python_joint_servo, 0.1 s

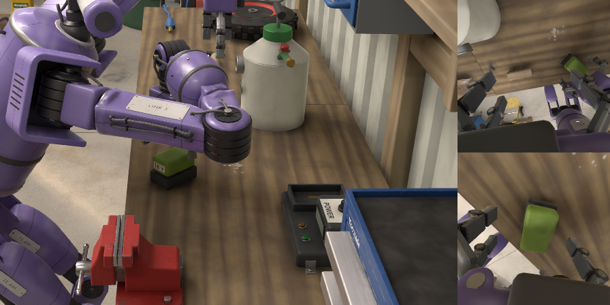R joints 108 51 -62 141 -86 98 -109, 342 -9 81, 0 0 -100, 68 -74 0, 128. L joints 137 84 -70 118 120 -103 69, 461 162 285, 0 0 -100, 0 -100 0, 128. Torso joints 368. Camera 334 -1694 957, 8 88 -46, 100 -7 3
right.servo_j([1.885, 0.882, -1.076, 2.457, -1.497, 1.709, -1.894])
right.gripper.move(0.128)
left.servo_j([2.390, 1.459, -1.230, 2.056, 2.098, -1.796, 1.210])
left.gripper.move(0.128)
torso.move(0.368)

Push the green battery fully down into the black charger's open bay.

right.servo_j([1.876, 0.908, -1.068, 2.468, -1.500, 1.708, -1.911])
left.servo_j([2.390, 1.459, -1.230, 2.056, 2.097, -1.796, 1.209])
